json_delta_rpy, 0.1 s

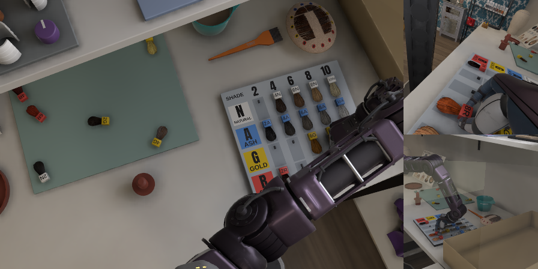R 9 -478 30, -29 22 -93, 55 83 3, 7, tips 12 27 104, 13 54 105, 6 38 53, -9 36 47, -18 35 43. Base. Camera 128 -84 1130, 15 -17 -97, -75 -66 0

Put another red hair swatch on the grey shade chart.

{"arm": {"grip": 0.00}}
